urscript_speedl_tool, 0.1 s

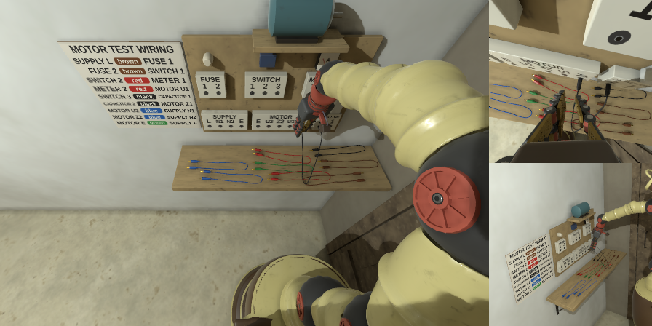R 219 524 543, 0 94 34, 97 -9 23, 21. Base. Camera 742, 0 81 59, 100 0 0

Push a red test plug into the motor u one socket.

speedl(in_tool([0.020, -0.109, 0.068, 0.01, -0.09, -0.68]), a=5)
rq_move(215)
set_base([0.000, 0.000, 0.00])
